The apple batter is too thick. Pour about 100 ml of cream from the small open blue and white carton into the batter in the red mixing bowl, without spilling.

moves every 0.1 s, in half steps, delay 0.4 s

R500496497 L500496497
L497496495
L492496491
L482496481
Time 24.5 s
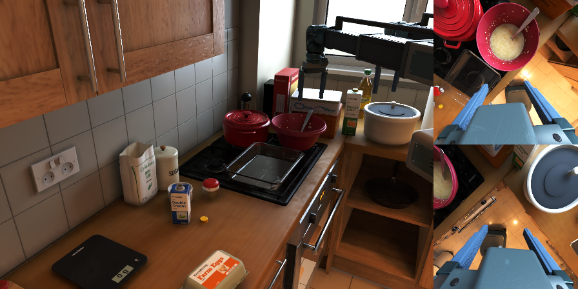C525 R673607609500600500597500526080e679544584 L591607586500600501597500526080e597544561

L470496468501498501500
L456496456501494501500
L442496445503492503500
L433496437503488505500
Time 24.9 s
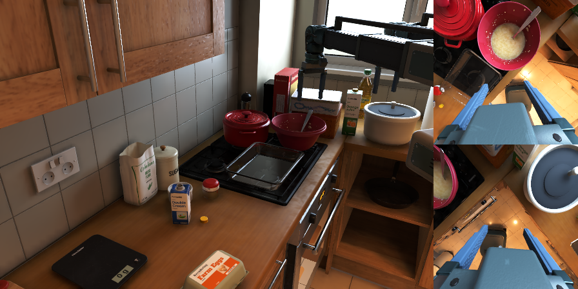C525 R673607609500600500597500526080e679544584 L589607585500600500597500526080e596544561

R501496499 L425496431505482507500
L422494428508476509500
L422494428509472511500
L422492428509470511500
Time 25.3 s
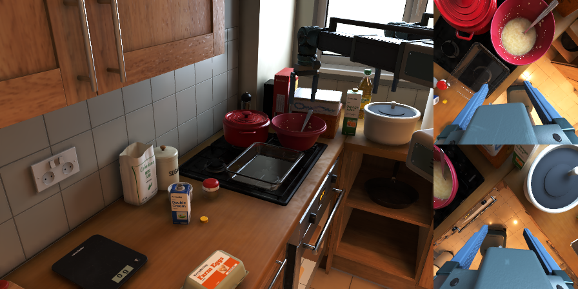C525 R673607609500600500597500526080e679544584 L578607575498600502595501531080e589544552

L422492431508468512500
L427490435509468514500
L430490437509468514500
L431490436508468512500
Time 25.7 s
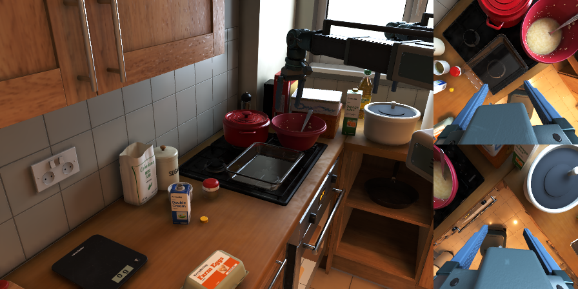C525 R673607609500600500597500526080e679544584 L561606560491599507587505549080e579544535

L433488437509468514500
L434488439509468514500
L433486437511466512500
L431486436511466512500
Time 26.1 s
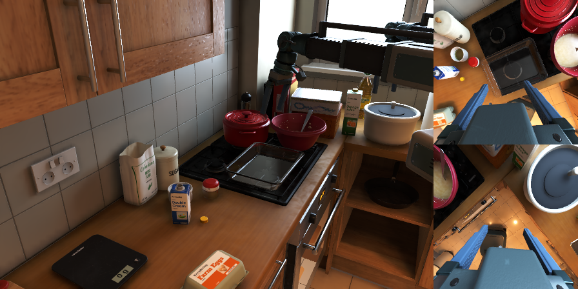C525 R673607609500600500597500526080e679544584 L545605546480597510572508569080e571544520

L431486436509468514500
L428484433509468514500
L426484429508468512500
L425484428508468512500
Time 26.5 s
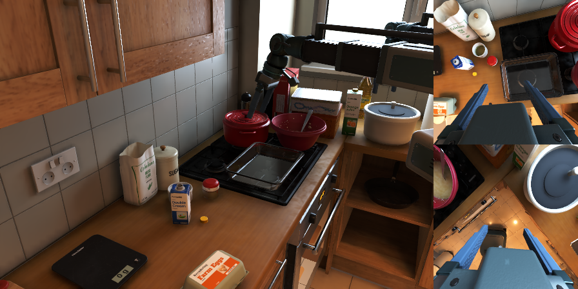C525 R673607609500600500597500526080e679544584 L529603533468594511552508585080e565544507

L422484425508470512500
L423486427508474509500
L425488428506478508500
L431488433505484507500
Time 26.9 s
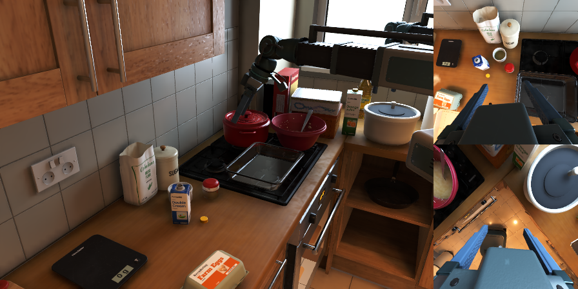C525 R673607609500600500597500526080e679544584 L513600518458590508529505596080e558544496

L438490440503490505500
L450492450502494504500
L462494461500496503500
L474496472
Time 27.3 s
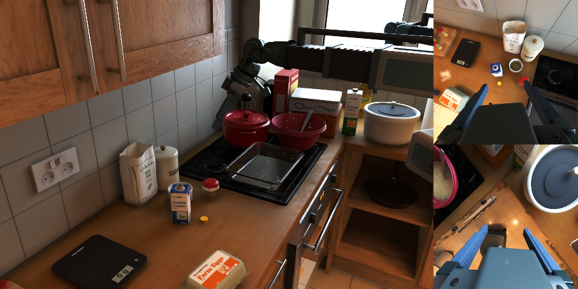C525 R673606609500600500597500526080e679544584 L496598502451587504510501599080e547544485

L486496482
L494496489
hold
hold
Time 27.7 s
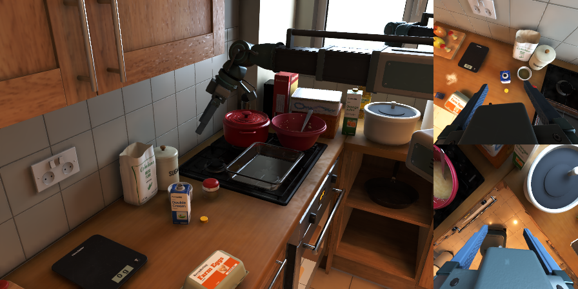C525 R673606609500600500597500526080e679544584 L485598492449586503506500600080e538544476

hold
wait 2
L504496498
hold
L503496497
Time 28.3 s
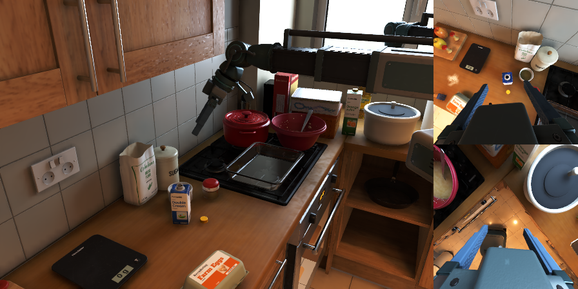C525 R673606609500600500597500526080e679544584 L484598491448586503506500600080e536544475

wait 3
R501502499 L503500497
R501508499e500512500 L503508497e500512500
R503518497e500522500 L501518499e499522501
R503526497e500530500 L501526499e499530501
R501536499e500538500 L501534499e499538501
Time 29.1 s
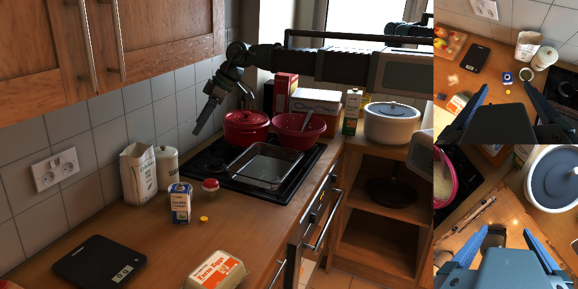C525 R673606609500600500597500526080e679544584 L484598491448586503506500600080e537544475

R501542499e499542501 L504542498e499542501
R501550499e500544500 L504550498e496544502
R501554499e500544500 L501552499e490544502
R501552499e500542500 L500550497e493542502
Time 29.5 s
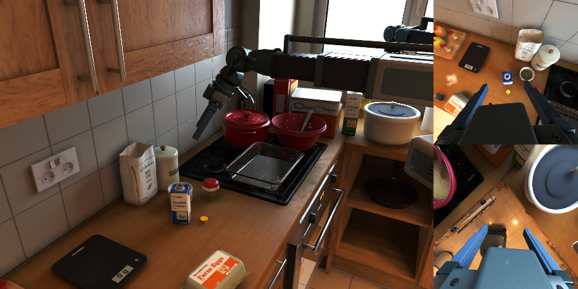C525 R673611609500600500597500526080e679548584 L484602491448586503506500600080e537548475

R503554497e500542500 L501550499e496542502
R503552497e500542500 L503548500e499542501
R503552500e500542500 L503546500e501542501
R503556500e500544503 L503550497e499544501
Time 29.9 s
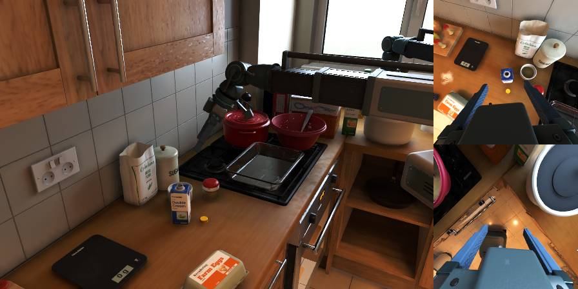C525 R673621609500600500597500526080e679558584 L484612491450586503506500600080e536558475

R501554499e500544500 L503550497e497544500
R503554497e500544500 L501550499e497544500
R501554499e500542500 L501548499e499542501
R501554499e500542500 L501548499e499542501
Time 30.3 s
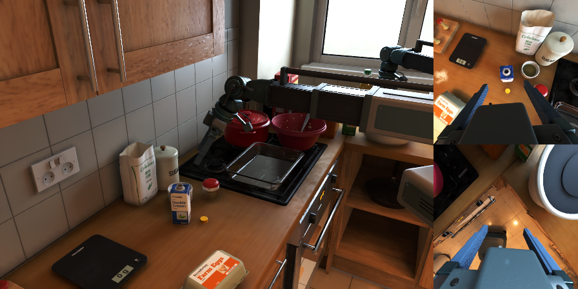C525 R673631609500600500597500526080e679568584 L484622491450587503506500600080e536568475

R501554499e500542500 L501548499e499542501
R501554499e500544500 L501548499e499544501
R501554499e500542500 L503548500e499542501
R503552497e500542500 L504546498e500542500
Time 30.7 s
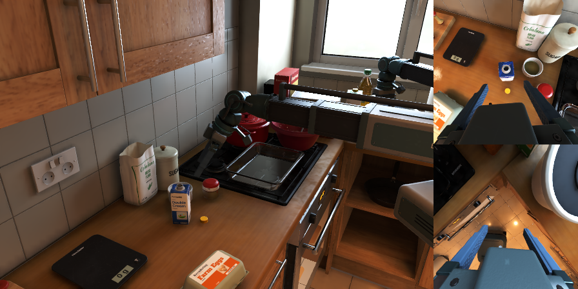C525 R673641609500600500597500526080e679578584 L484632491450587503506500600080e536578475

R503554497e500544500 L503548497e499544501
R501554499e500542500 L501548499e496542502
R501554499e499542501 L501548499e496542502
R501554499e500544500 L501550499e497544500
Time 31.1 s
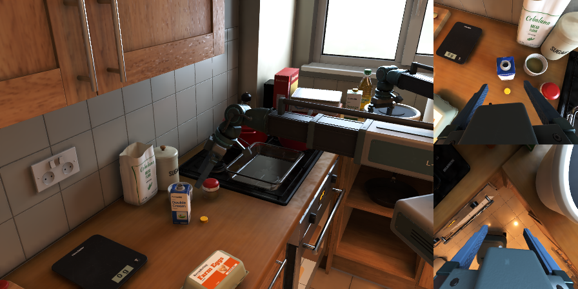C525 R673651609500600500597500526080e679588584 L484642491450587503506500600080e536588475

R501552499e500544500 L501548499e499544501
R501552499e500542500 L501546499e500542500
R501550499e500542500 L501544499e501542501
R501544499e500542500 L501540499e504542501
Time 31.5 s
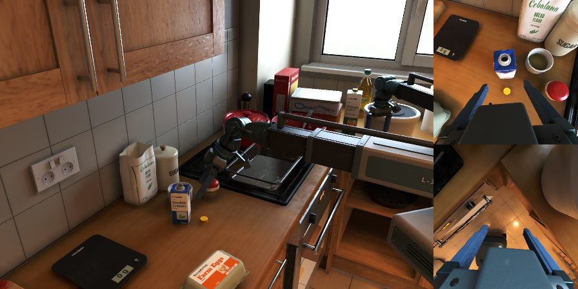C525 R673661609500600500597500526080e679598584 L484652491450587503506500600080e536598475

R501536499e500540500 L501532499e506540500
R501522499e500526500 L503520497e503526500
R501508499e500512500 L503508497e501512501
hold
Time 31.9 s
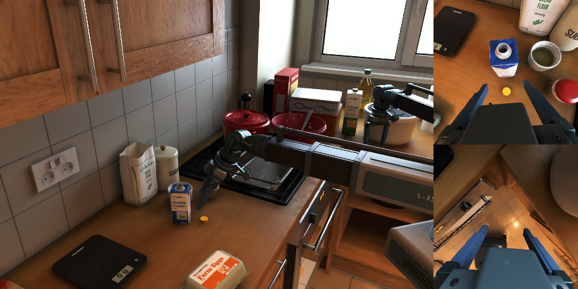C525 R673671609500600500597500526080e679608584 L484662491450586503506500600080e536608475

hold
L496496499
L489496501
L475498501
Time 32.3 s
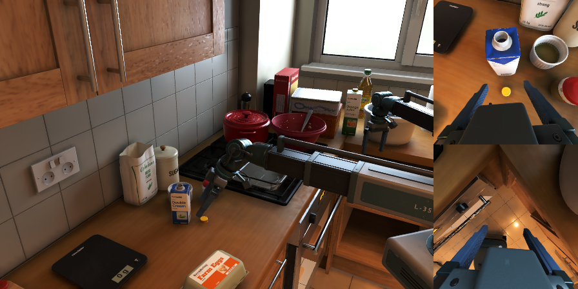C525 R673677609500600500597500526080e679614584 L484668491448586503506500600080e537614475

L466498502
L460496502
L458496502
L459496501
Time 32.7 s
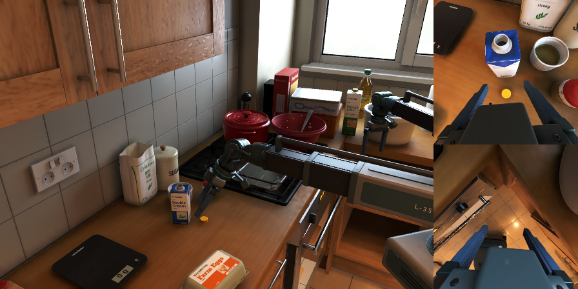C525 R673677609500600500597500526080e679614584 L482668491448586503506500600080e535614475

L462496501
L467496500
L475496501
L484496499
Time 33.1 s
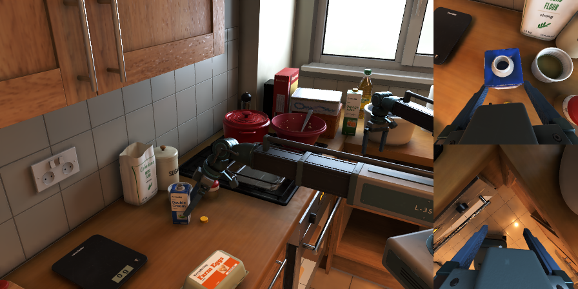C525 R673677609500600500597500526080e679614584 L473668492449586503506500600080e527614476

L491496498
L497496497
hold
L501496499500498500496
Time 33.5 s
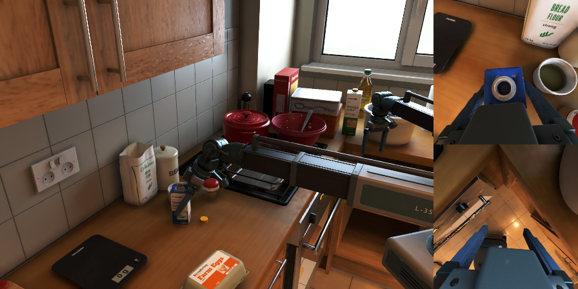C525 R673677609500600500597500526080e679614584 L466668492449586503506500600080e520614477

hold
hold
hold
L501496499501500501496
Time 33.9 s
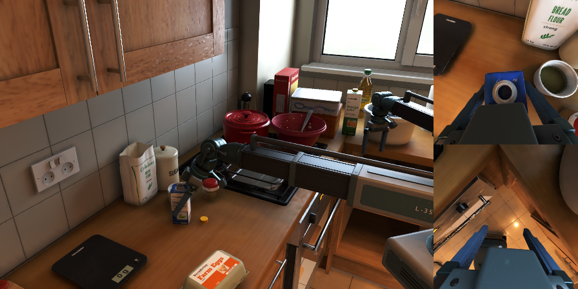C525 R673677609500600500597500526080e679614584 L465668492449586503506500600080e518614477

hold
L501496499500500500496
hold
L501496499500500500496
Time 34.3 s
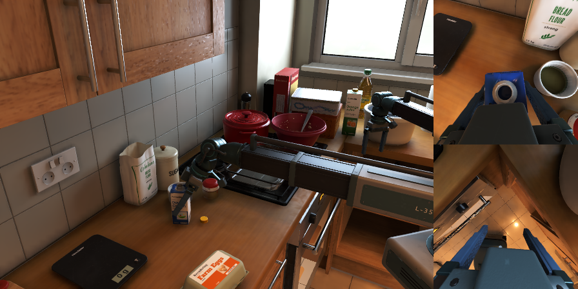C525 R673677609500600500597500526080e679614584 L465668492449586502505500600073e518614477

hold
L501496499500500500496
hold
L503496500500500500496
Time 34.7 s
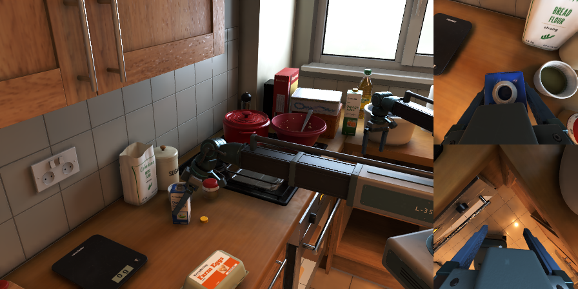C525 R673677609500600500597500526080e679614584 L465668492449586503505500600065e518614477

hold
L503496497500500500496
hold
L501496499500500500496
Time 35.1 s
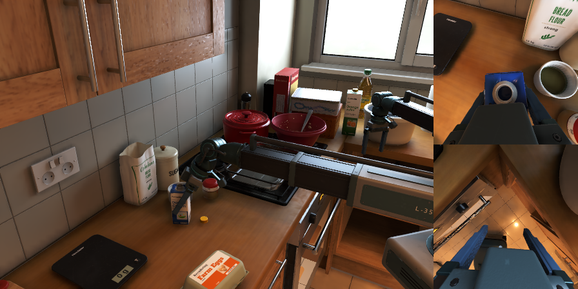C525 R673677609500600500597500526080e679614584 L464668492449586503505500600057e518614477

L501496499
L501496499500500500496
hold
hold
